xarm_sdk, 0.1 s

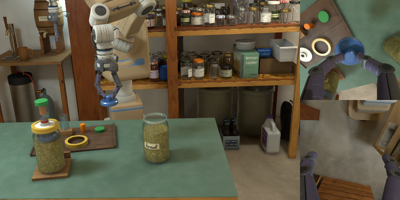R 340 -226 298, 0 0 -100, 0 100 0, 126, tips 0 -74 146, 0 74 147. L 134 630 211, 1 0 -100, -84 54 0, 19, tips 0 18 146, 0 -17 147. Base. Camera 224 1935 668, -18 -92 -35, -98 20 -5
right.set_servo_cartesian([340.3, -225.7, 298.2, 179.9, 0.0, 179.9])
right.set_gripper_position(850)
right.move_thumb(0.0, -74.4, 146.1)
right.move_index(0.0, 73.6, 146.7)
left.set_servo_cartesian([134.1, 630.3, 210.9, -179.8, 0.4, -122.4])
left.set_gripper_position(125)
left.move_thumb(0.0, 17.9, 145.7)
left.move_index(0.0, -17.3, 146.5)
base.move(0.0, 0.0, 0.0)

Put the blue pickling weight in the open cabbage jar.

right.set_servo_cartesian([340.3, -225.3, 298.2, 179.9, 0.0, 179.9])
left.set_servo_cartesian([99.6, 669.9, 220.7, -180.1, 0.4, -117.7])
left.set_gripper_position(25)
left.move_thumb(0.0, 8.2, 142.0)
left.move_index(0.0, -1.8, 140.5)
base.move(0.0, -0.1, 0.0)
